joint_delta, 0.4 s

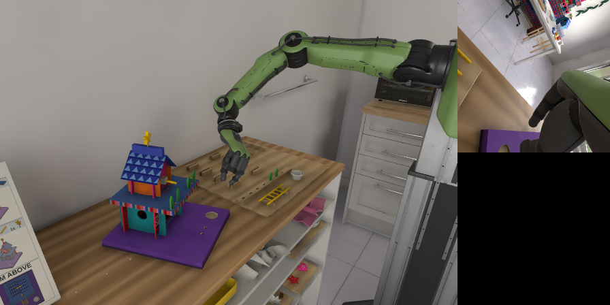R joints -45 98 72 52 25, 428 -527 993, 51 -5 -86, 21 97 7, 10, tips 15 29 124, 16 64 126, 6 44 74, -10 40 66. Torso joints 777. Base. Camera 1118 -23 1439, -74 -54 -39, -60 80 3

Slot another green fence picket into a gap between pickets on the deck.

R446473486584397501t500500500i500499500m500500500r500500500 B500500500
